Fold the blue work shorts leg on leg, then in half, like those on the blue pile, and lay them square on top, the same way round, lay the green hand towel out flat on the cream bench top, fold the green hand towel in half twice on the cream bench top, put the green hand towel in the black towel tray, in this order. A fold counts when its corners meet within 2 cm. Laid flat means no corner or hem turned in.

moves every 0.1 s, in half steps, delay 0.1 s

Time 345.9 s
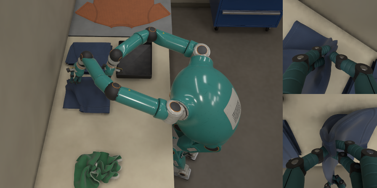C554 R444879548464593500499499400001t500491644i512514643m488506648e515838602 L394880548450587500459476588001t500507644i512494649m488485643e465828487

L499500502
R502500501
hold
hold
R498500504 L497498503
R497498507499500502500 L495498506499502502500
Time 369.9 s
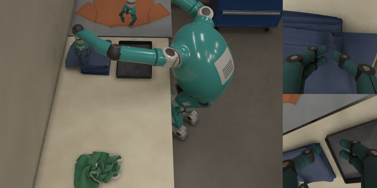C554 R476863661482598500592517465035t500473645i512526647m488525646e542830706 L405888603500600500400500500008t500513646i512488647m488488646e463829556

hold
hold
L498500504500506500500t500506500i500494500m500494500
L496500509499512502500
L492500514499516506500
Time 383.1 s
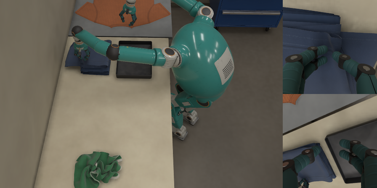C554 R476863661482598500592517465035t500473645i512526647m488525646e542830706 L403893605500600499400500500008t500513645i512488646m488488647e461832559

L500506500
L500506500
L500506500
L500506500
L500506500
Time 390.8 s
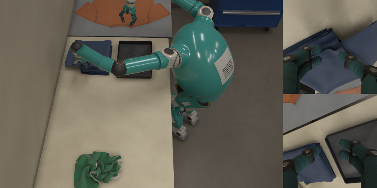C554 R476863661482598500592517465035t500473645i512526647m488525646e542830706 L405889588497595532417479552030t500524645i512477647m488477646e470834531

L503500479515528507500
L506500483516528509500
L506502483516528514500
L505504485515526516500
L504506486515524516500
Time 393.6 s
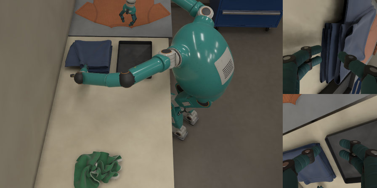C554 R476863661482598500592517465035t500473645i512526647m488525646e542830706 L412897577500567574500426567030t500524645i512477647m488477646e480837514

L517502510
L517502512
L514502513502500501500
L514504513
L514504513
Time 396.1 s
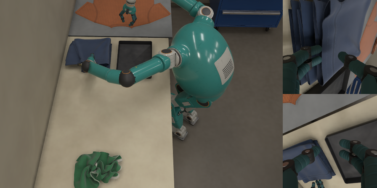C554 R476863661482598500592517465035t500473645i512526647m488525646e542830706 L421894597500567574500426567030t500524645i512477646m488477646e481836514

hold
hold
hold
L504500495
L509500491
L514500489
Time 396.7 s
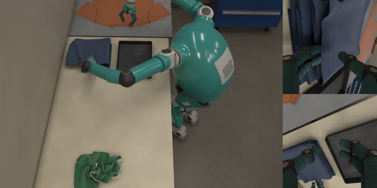C554 R476863661482598500592516465035t500473645i512526647m488525646e542830706 L421894596500567574500426567030t500524645i512477646m488477646e481836514

L519500487
L525500487
L530500492
L533500495
L534500498
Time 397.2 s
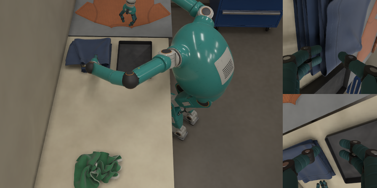C554 R476863661482598500592516465035t500473645i512526647m488525646e542830706 L427894594500567574500426567030t500524645i512477646m488477646e486834510

L533500500
L533500500
L535500500
L535500500
L529500504
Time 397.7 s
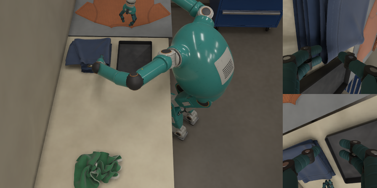C554 R476863661482598500592516465035t500473645i512526647m488525646e542830706 L437894594500567574500426567030t500524645i512477646m488477646e492832506

L522500510
L515502511
L509502509
hold
L502500501
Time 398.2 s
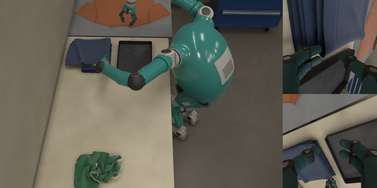C554 R476863661482598500592516465035t500473645i512526647m488525646e542830706 L442894596500567574500426567030t500524645i512477646m488477646e494831505

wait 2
L499500502
L499500506
L499500508
L500500509
L500500509
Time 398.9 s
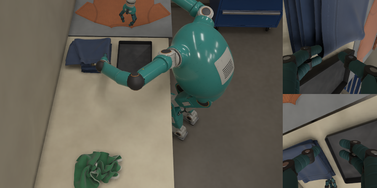C554 R476863661482598500592517465035t500473645i512526647m488525646e542830706 L442894597500567574500426567030t500524645i512477646m488477646e493831505

L501500507
L502500505
L501500507
L501500507
L501500507
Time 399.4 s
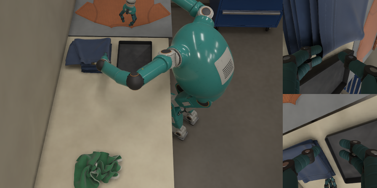C554 R476863661482598500592517465035t500473645i512526647m488525646e542830706 L442894599500567574500426567030t500524645i512477646m488477646e492831506

L502500505
L502500505
L501500507
L503500508
L503500508
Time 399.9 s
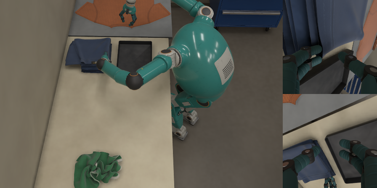C554 R476863661482598500592517465035t500473645i512526647m488525646e542830706 L442894601500567574500426567030t500524645i512477646m488477646e491831506

L501500507
L500500504
hold
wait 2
L499500497
L498500495
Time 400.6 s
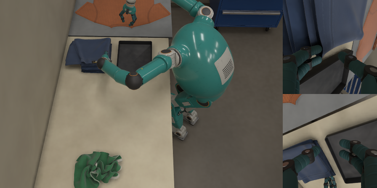C554 R476863661482598500592517465035t500473645i512526647m488525646e542830706 L443894602500567574500426567030t500524645i512477646m488477646e491832507

L497500492
L495500491
L493502492
L489502495
L489500500
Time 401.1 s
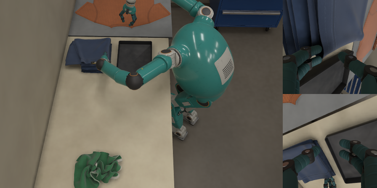C554 R476863661482598500592517465035t500473645i512526647m488525646e542830706 L441894600500567574500426567030t500524645i512477646m488477646e491831506

L490500502
L493500506
L496500509
L498500510
L500498511
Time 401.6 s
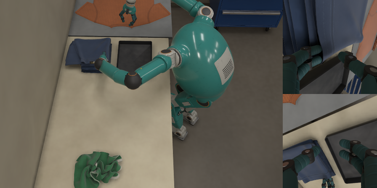C554 R476863661482598500592517465035t500473645i512526647m488525646e542830706 L439894601500567574500426567030t500524645i512477646m488477646e489832508

L500498509
L499500506
L500500504
hold
hold
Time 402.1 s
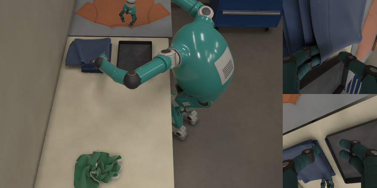C554 R476863661482598500592517465035t500473645i512526647m488525646e542830706 L439894603500567574500426567030t500524645i512477646m488477646e488833508

hold
Lt500495500i500505500m500504500
hold
Lt500495500
Lt500495500i500505500m500504500
Lt500495500i500505500m500504500
Lt500495500i500505500m500504500
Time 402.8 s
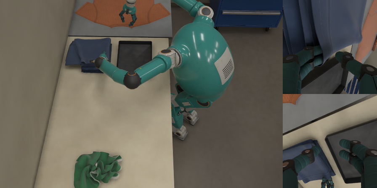C554 R476863661482598500592517465035t500473645i512526647m488525646e542830706 L439894603500567574500426567019t500518645i512483647m488482646e488833508

Lt500495500i500505500m500504500
Lt500495500i500505500m500504500
Lt500495500i500505500m500504500
Lt500495500i500505500m500504500
Lt500495500i500505500m500504500
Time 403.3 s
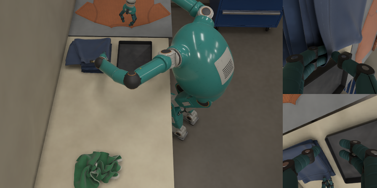C554 R476863661482598500592517465035t500473645i512526647m488525646e542830706 L439894603500567574500426567005t500511645i512489647m488487646e488833508

Lt500495500i500505500m500504500
Lt500495500i500505500m500504500
Lt500495500i500506500m500505500
Lt500494499i500507499m500505500
Lt500498499m500506500
Li500504498m500507499
Lm500508499
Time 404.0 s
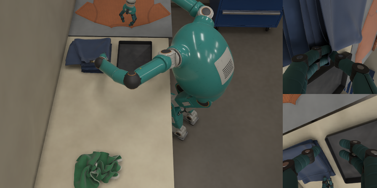C554 R476863661482598500592517465035t500473645i512526647m488525646e542830706 L439894603500567574500426567000t500507647i512494648m488491648e488833508

Lt500494498i500505498m500504498
Lt500490496i500508497m500505497
Lt500488495i500509496m500506496
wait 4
L501500498
hold
hold
hold
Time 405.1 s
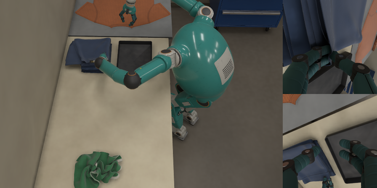C554 R476863661482598500592517465035t500473645i512526647m488525646e542830706 L439894603500567574500426567000t500507647i512494648m488493647e489832508

hold
hold
L498500499
hold
L501500498
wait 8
R499502493501498503500 L500498500
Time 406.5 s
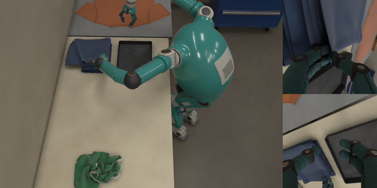C554 R476863661482598500592517465035t500473645i512526647m488525646e542830706 L439894602500567574500426567000t500507647i512494648m488493647e489832508

R498506486502498505500 L500496500
R495510476501496507500 L500494500
R493512471501494512500 L500492500
R492514464502492514500 L499492502
R490516458502492516500 L499490502
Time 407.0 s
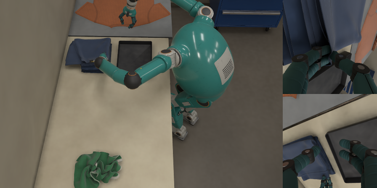C554 R475865656476597500592523469035t500473645i512526647m488525646e541831705 L439893602500567574500426567000t500507647i512494648m488493647e489832508

R489518457503492517500 L499488502
R488520459503490517500 L499488502
R488520459503490517500 L501488503
R486520458503492517500 L501488503
R486520458503492517500 L502486501
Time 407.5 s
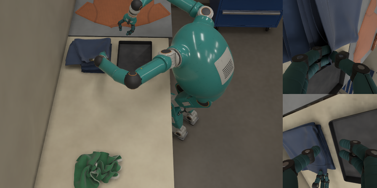C554 R472870646463593501590536476035t500473645i512526647m488525646e538833702 L439890603500567574500426567000t500507647i512494648m488493647e489832508

R485522460503490517500 L500486500
R485522460505490518500 L499486502
R485522460505490518500 L498486504
R484522462505492518500 L500486504
R482524463505492518500 L500486504
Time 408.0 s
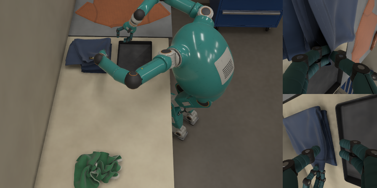C554 R467876634447585501584553487035t500473645i512526647m488525646e535836697 L439886603500567574500426567000t500507647i512494648m488493647e490831508

R481526465507492519500 L500486504
R481524465507492519500 L501486503
R482522468503492517500 L501488503
R485518476502494514500 L501490503
R489514482504494511500 L500492504
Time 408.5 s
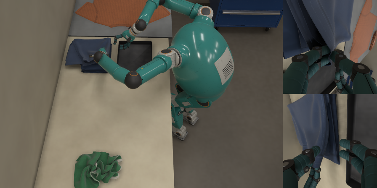C554 R461882624433575501574567496035t500473645i512526647m488525646e532840691 L439882604500567574500426567000t500507647i512494648m488493647e490831508

R491510487504496506500 L499494502
R496506494501498503500 L500496500
hold
R500500500
hold
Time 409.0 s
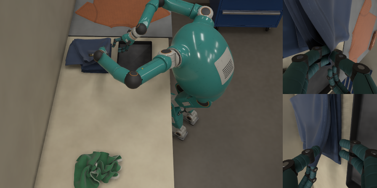C554 R459885621429571500571571500035t500473645i512526647m488525646e531842689 L439881605500567574500426567000t500507647i512494648m488493647e490831508

R500500500t500496500i500504500m500505500 L500500500
R497498503497500501500t500493500i500507500m500508500 L499498502
R494498504493500501500m500507500 L501494503
R491498505487500501500 L502490505
R489496506483500499500 L501488507
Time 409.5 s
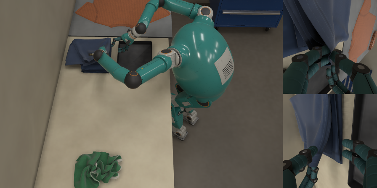C554 R458884621429570497570571497047t500467645i512532647m488532647e531843690 L439880605500567574500426567000t500507647i512494648m488493647e490831508

R486494507480500500500 L502484510
R483492508478500501500 L502482510
R481494509476500500500 L502482510
R481494507476500500500e508516521 L502482510
R484494506478500501500 L503484508
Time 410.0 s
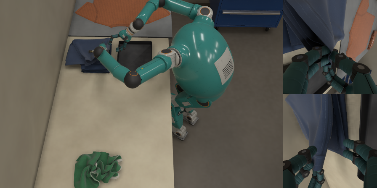C554 R454883623429569485571569484049t500466645i512533647m488533647e533848696 L440876608500567574500426567000t500507647i512494648m488493647e489831509

R489494506482500501500 L502486505
R490496507487500501500 L502490505
R492498503491500500500 L500494504
R496500500496500500500 L501496503
R500500500 L500498500
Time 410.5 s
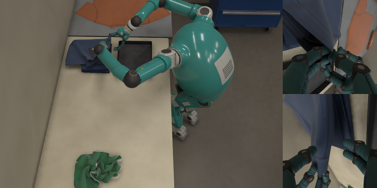C554 R451881624429566474570566473049t500466645i512533647m488533647e534851700 L440873609500567574500426567000t500507647i512494648m488493647e488831509

hold
hold
R494500499
R489502500
R484504497
R479506497
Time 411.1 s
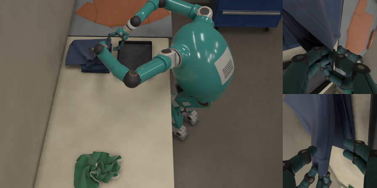C554 R449882624429566474570566473049t500466645i512533647m488533647e534852700 L440873609500567574500426567000t500507647i512494648m488493647e488831509

R473508497
R471508496
R473510497
R477510496
R484510497
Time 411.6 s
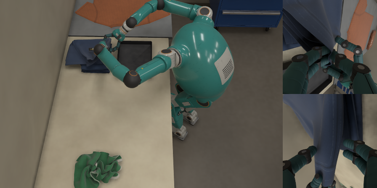C554 R442884623429566474571566473049t500466645i512533647m488533647e532853695 L440873609500567574500426567000t500507647i512494648m488493647e488831509

R488506497
R494504499
hold
hold
hold
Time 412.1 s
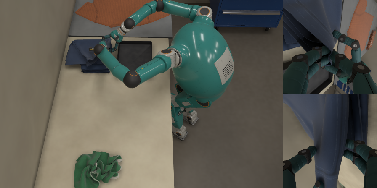C554 R440885623429566474571566473049t500466645i512533647m488533647e531854693 L440873609500567574500426567000t500507647i512494648m488493647e488831509

Rt500504500i500496500m500496500
Rt500505500i500495500m500495500
Ri500495500
Rt500505500i500495500m500495500
Rt500505500i500495500m500495500
Rt500505500i500495500m500495500
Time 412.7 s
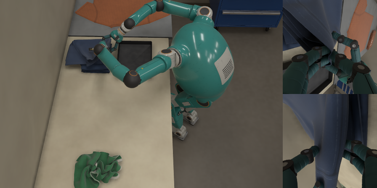C554 R440885623429566474570566473038t500472645i512527647m488527647e531854693 L440873609500567574500426567000t500507647i512494648m488493647e488831509

Rt500505500i500495500m500495500
Rt500505500i500495500m500495500
Rt500505500i500495500m500495500
Rt500505500i500495500m500495500
Rt500505500i500495500m500495500
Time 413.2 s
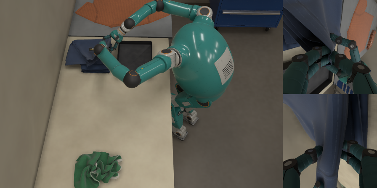C554 R440885623429566474570566473024t500479645i512520647m488520647e531854693 L440873609500567574500426567000t500507647i512494648m488493647e488831509

Rt500505500i500495500m500495500
Rt500505500i500495500m500495500
Rt500505500i500494500m500495500
Rt500505500i500494500m500495500
Rt500505500i500494500m500495500
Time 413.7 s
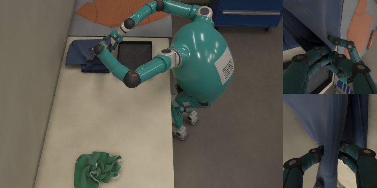C554 R440885623429566474570566473010t500486646i512513647m488514647e531854693 L440873609500567574500426567000t500507647i512494648m488493647e488831509

Rt500505500i500494500m500495500
Rt500505500i500494500m500495500
Rt500506500i500494500m500494500
Rt500507499i500493499m500494499
Rt500502499i500492499m500493499
Rm500491498
Rt500506497i500494497m500495498
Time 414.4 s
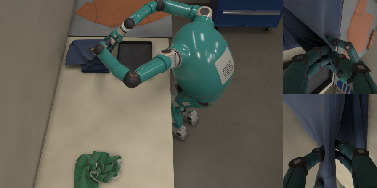C554 R440885623429566474570566473001t500490647i512508649m488509648e531854693 L440873609500567574500426567000t500507647i512494648m488493647e488831509

Rt500511496i500493496m500494497
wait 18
L501498498t500492496i500507497m500505498
L501496494t500500498i500499498m500499499
L500492491500502500500t500509499i500491499m500491500
L499490488t500512499i500488499m500489499
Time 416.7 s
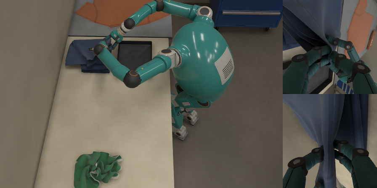C554 R440885623429566474570566473001t500490647i512507648m488508648e531854693 L440872609500567574500426567000t500507646i512494648m488493647e488831509

R500500500 L499488487t500512500i500487500m500489500
L500488485t500506500i500493500m500494500
L501488483m500498500
L499488482
L499490482
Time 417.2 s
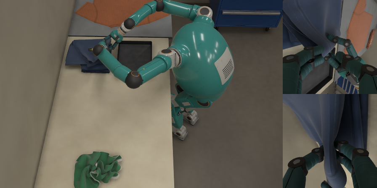C554 R440885623429566474571566473001t500490647i512507648m488509648e531854693 L440869605501567574501426567021t500519646i512482647m488482647e491830507

L499492482
L500492485e508504493
L499494487e505506494
L499496488
L500498491
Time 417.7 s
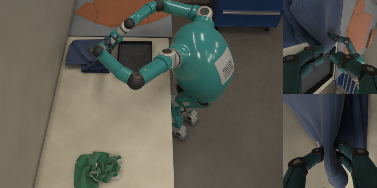C554 R440885623429566474571566473001t500490647i512507648m488509648e531854693 L440867600501567574501426567020t500519646i512482647m488482647e493830505

hold
hold
hold
L497502497500492491500t500508500i500492500m500492500
L493502490500482480500t500512500i500488500m500488500
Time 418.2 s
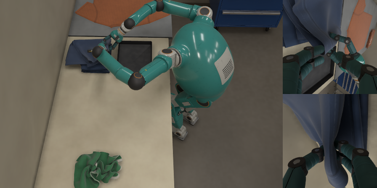C554 R440885623429566474571566473001t500490647i512507648m488509648e531854693 L440867599501567574500426567021t500519646i512482647m488482647e494830505

L489502486499472469500
L486504483498464460500
L484506482500454452500
L481508478499448445500
L479508478499446440500m500499500
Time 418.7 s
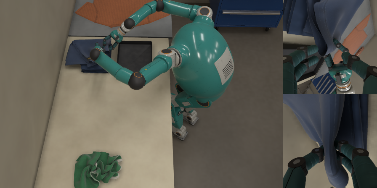C554 R440885623429566474571566473001t500490647i512507648m488509648e531854693 L437868595500567574458433561044t500531646i512470647m488470647e494830505

L477510479499446440500
L478510481500446441500
L479512484498446442500
L477514483498446442500
L477518483499446440500
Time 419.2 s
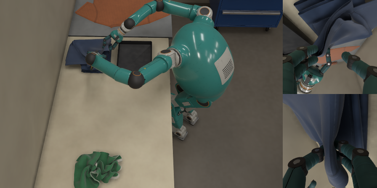C554 R440885623429566474570566473001t500490647i512507648m488509648e531854693 L430871589500567574404479519044t500531646i512470647m488470647e493829506

L476518485500446441500
L477518487500446441500
L477518492499446440500
L477518496499446440500
L478518499499446440500
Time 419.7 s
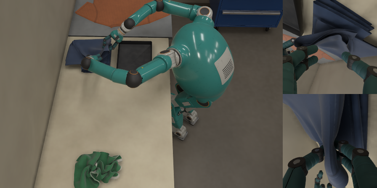C554 R440885623429566474570566473001t500490647i512507648m488509648e531854693 L424876586501567574412535469044t500531646i512470647m488470647e490830508

L480516500499446440500
L478516499498446442500
L480516500500446443500
L483516499500452447500
L485512500500460456500
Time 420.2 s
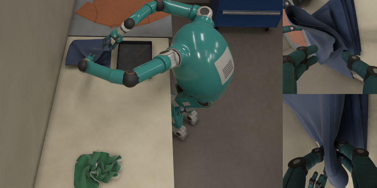C554 R440885623429566474570566473001t500490647i512507648m488509648e531854693 L418880586500567574468571437044t500531646i512470647m488470647e485833511

L490510502500470467500
L493506501499478478500
L496502500499488488500
hold
L500500500
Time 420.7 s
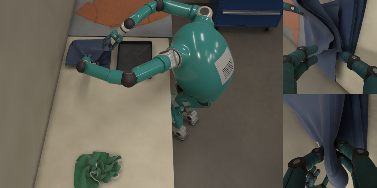C554 R440885623429566474570566473001t500490647i512507648m488509648e531854693 L416882586500567574499574433044t500531646i512470647m488470647e483834512

hold
Re503492503
Re503466503
R501500498e503440499
Re505426494
Re508422488 Le500498500
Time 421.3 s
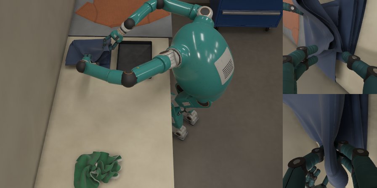C554 R440885623429565474570566473001t500490647i512507648m488509648e531847693 L416882586500567574499574433044t500531646i512470647m488470647e483834513

R501500503e510422483
Re509430475
Re509432467
R500500500e509436460
Re512438455
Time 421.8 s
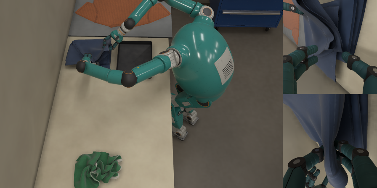C554 R440885623429565474570566473001t500490647i512507648m488509648e534827687 L416882586500567574499574433044t500531646i512470647m488470647e483834512

R501500503499500497500e511444450
Re513448447
Re511456441
Re512462440
Re511472446
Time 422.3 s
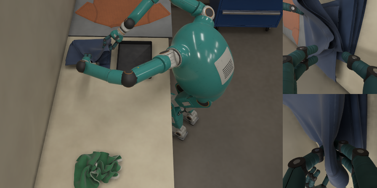C554 R440885623429566473571565473001t500490647i512507648m488509648e537812673 L416882586500567574499574433044t500531646i512470647m488470647e483834512

R499500502e509480456
Re506488468
hold
hold
Re505494485
